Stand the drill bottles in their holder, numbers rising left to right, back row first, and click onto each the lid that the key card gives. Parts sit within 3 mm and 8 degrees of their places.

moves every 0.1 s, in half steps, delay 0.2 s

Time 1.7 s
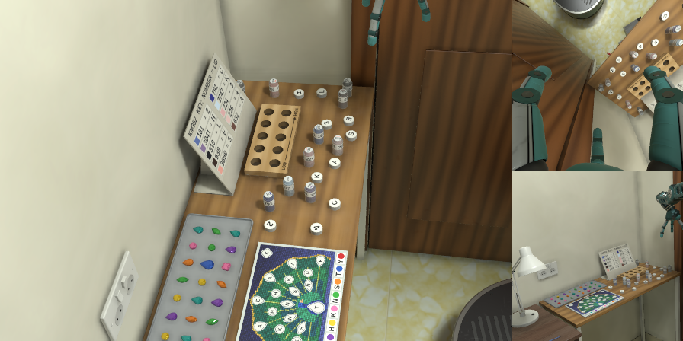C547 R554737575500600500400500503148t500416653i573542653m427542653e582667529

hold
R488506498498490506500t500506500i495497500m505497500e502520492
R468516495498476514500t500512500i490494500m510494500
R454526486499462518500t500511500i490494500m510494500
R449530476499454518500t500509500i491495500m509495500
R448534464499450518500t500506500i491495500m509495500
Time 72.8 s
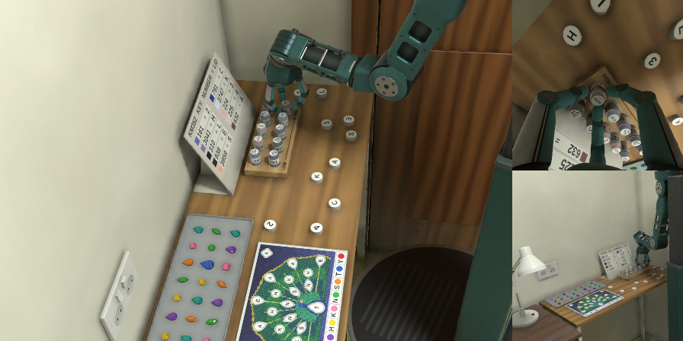C547 R493798582500600500522500402034t500475653i522512652m478513653e552739529

R487476411500506500500
R483492397
R482500392498504499500
R483500390498504499500
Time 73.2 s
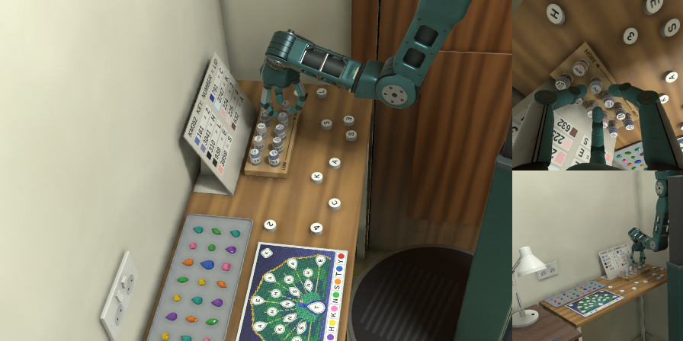C547 R490792564500600501518501402039t500472653i524514652m476514653e555741523

R482500392
R482500392
R485502391
R484500393
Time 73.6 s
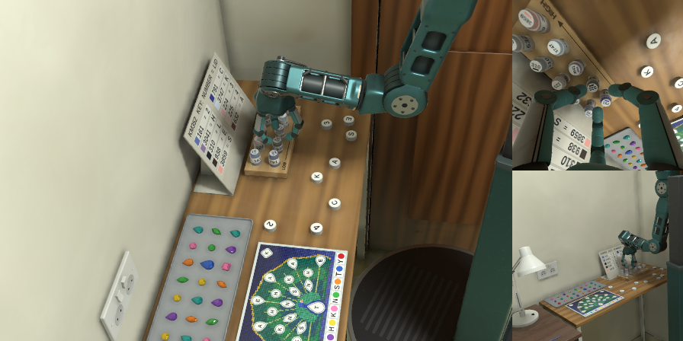C547 R486792541500600500516501401040t500472653i524514652m476514653e555741517

R482500392
R482500392
R482504392
R482512394498502499500
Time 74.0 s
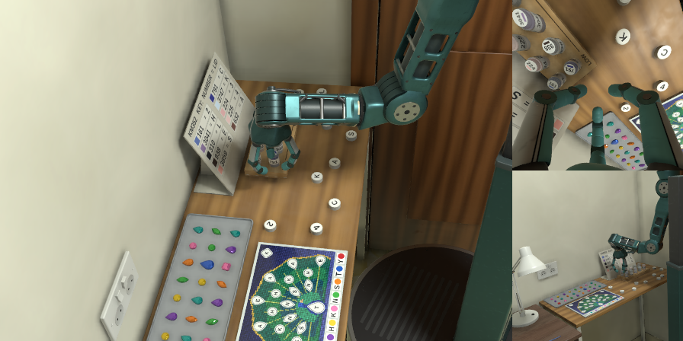C547 R483793517500600501516501401040t500472653i524514652m476514653e551740511

R484530406
R489548424498502499500
R493554452
R497548480
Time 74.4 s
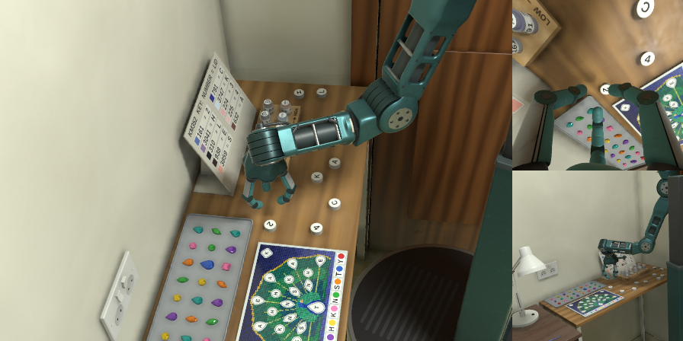C547 R480799496500600500515500401040t500472653i524514652m476514653e544737503

R499530496
hold
R500500500
hold
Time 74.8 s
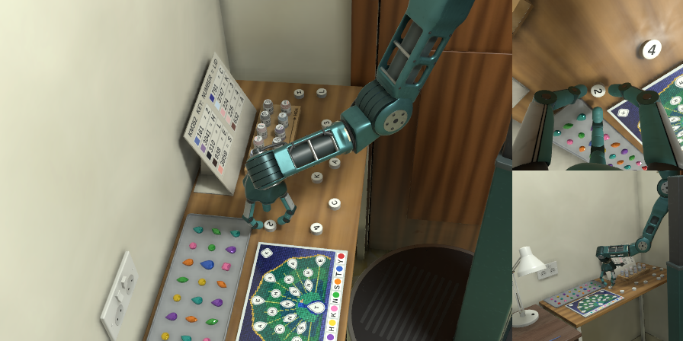C547 R479806494500600500515500401040t500472653i524514652m476514653e542736501

R500502500
R500514500
R501526498t500503500i498499500m503498500
R501532498t500505500i496498500m505497500
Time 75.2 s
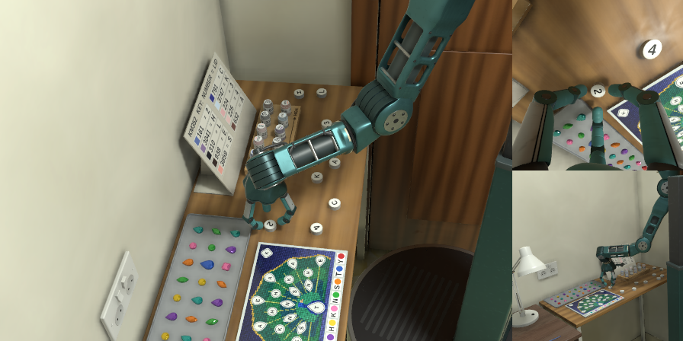C547 R480807494500600500515500401040t500472653i524514652m476514653e542736501

R500528500502500501500t500505500m505497500
R500516500t500505500i496498500m505497499
R500504500t500505500i496498500m505497500
Rt500505500i496498500
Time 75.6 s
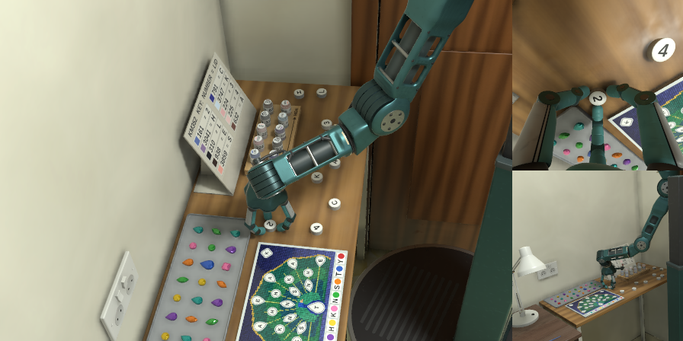C547 R479812493500600500515500401029t500478653i521512652m481511652e540735500

Rt500505500i496498500m504498500
R501504502t500503498i496498498m504498498
Rt500506496i491495495m509495495
R501502502t500510494i486492492m514492492
R501496502
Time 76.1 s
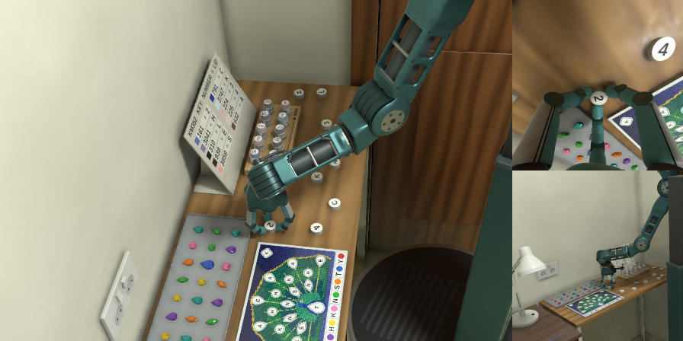C547 R479812493500600500515500401024t500481653i519511653m483510653e540735500

R501476502t500510496i487493494
R500452506500498500500
R498434520500490500500
R496428534500482500500
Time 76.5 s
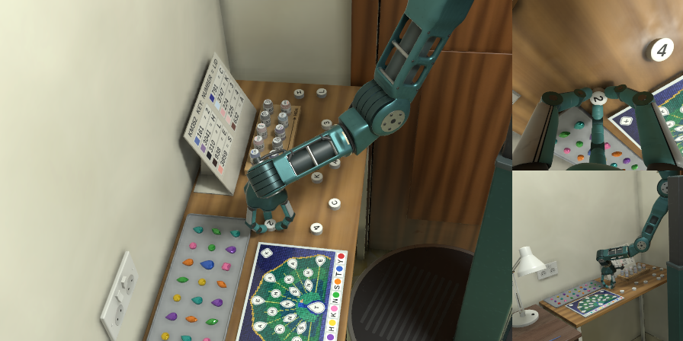C547 R479809494500600500515501401022t500481652i518511652m484509652e542736501

R495438553500474500500
R491452564501468498500
R490468570501466498500
R490480570500466500500
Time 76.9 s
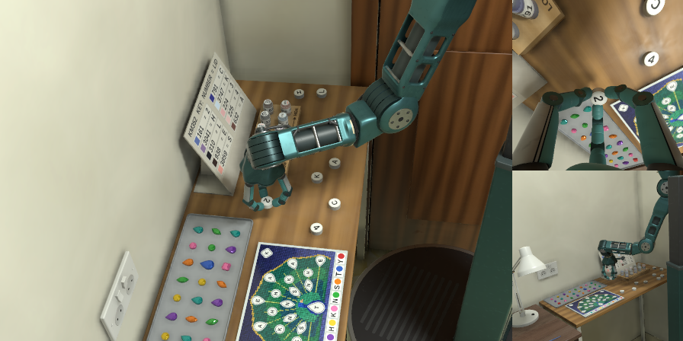C547 R478795502500600500530500405022t500481652i518511652m484509652e547738507

R490488568500466500500
R490494568500466500500
R490496568502464501500
R490500568502464501500
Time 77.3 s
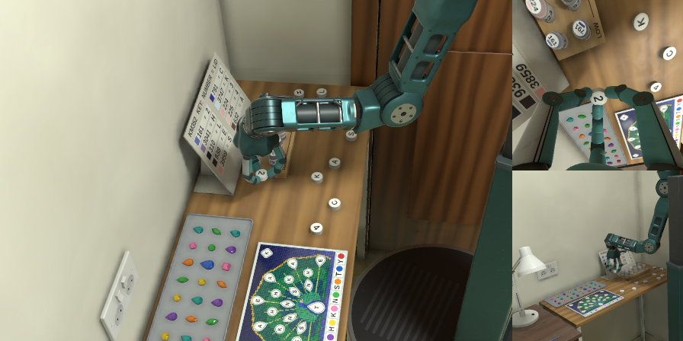C547 R476790517501600500553500415022t500481652i518511652m484509652e550740512

R491500566499466502500
R491500564499468502500
R493500558502470501500
R494500548502474501500
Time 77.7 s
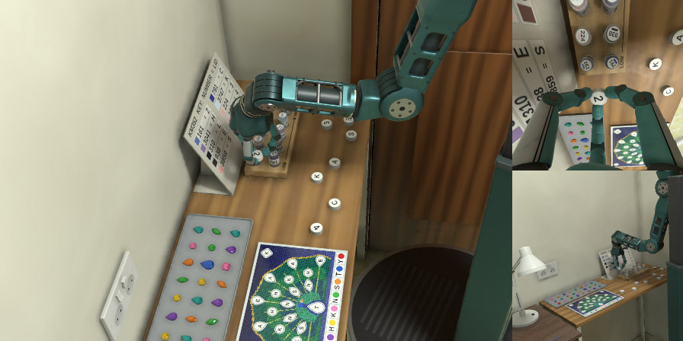C547 R474790532500600500574500432022t500481652i518511652m484509652e552740517

R496498528500484500500
R497498510
hold
hold
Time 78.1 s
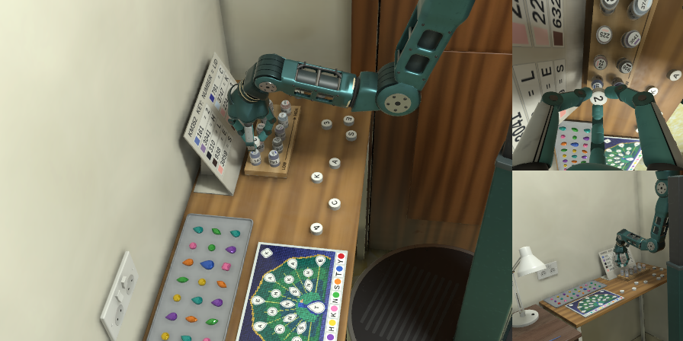C547 R472790541500600500583500445022t500481652i518511652m484509652e552740519

hold
hold
R501502498
hold
hold
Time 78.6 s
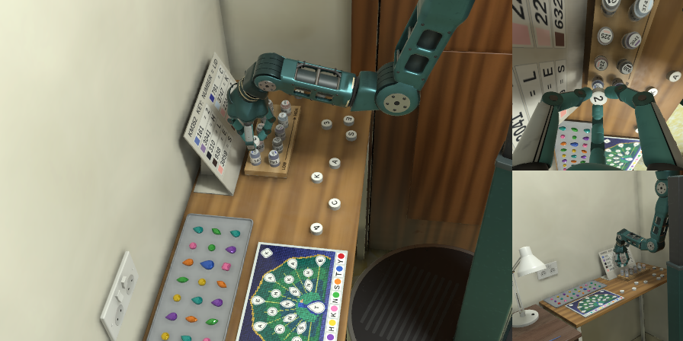C547 R472790541500600500583500444022t500481652i518511652m484509652e552740519

hold
R500518500
R498534499
R498534499
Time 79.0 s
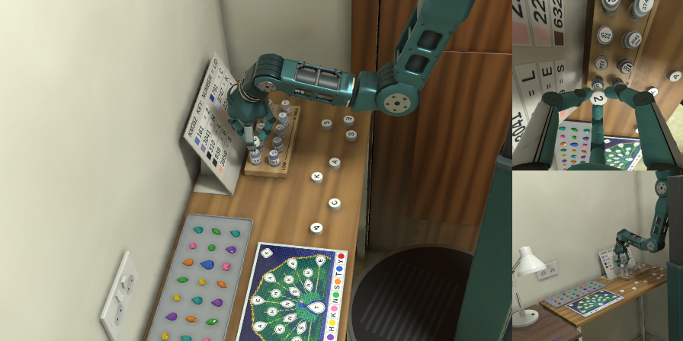C547 R472792540500600500583500444022t500481652i518511652m484509652e552740519

R498524499
R500520500
R500518500
R500510500
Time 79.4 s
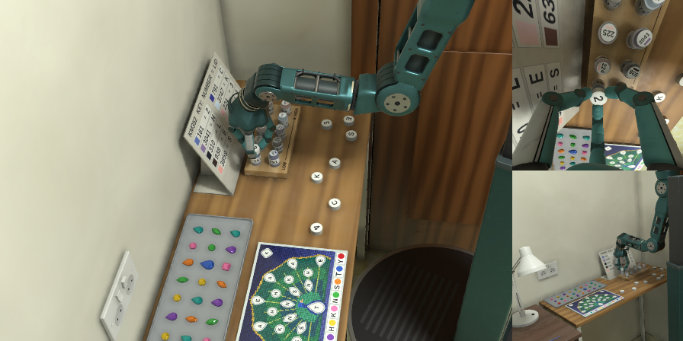C547 R472798540500600500583500444022t500481652i518511652m484509652e552740519

hold
hold
hold
R500508500t500517491i478487487m521488487
R500516500t500527484i467481476m532482475
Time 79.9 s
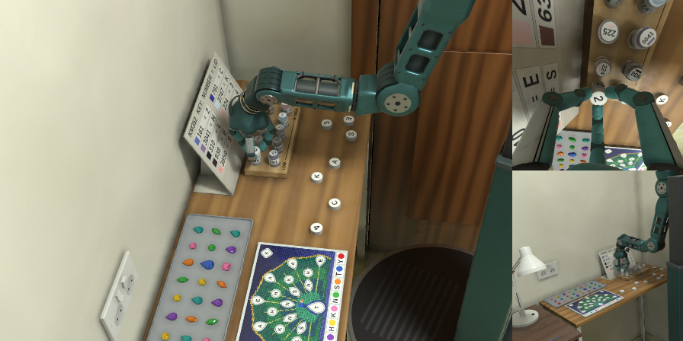C547 R472799540500600500583500444022t500481652i518511652m484509652e552740519

R502526501t500529482i465479473m534481473
R502532501m534481473
R502530501
R504526499
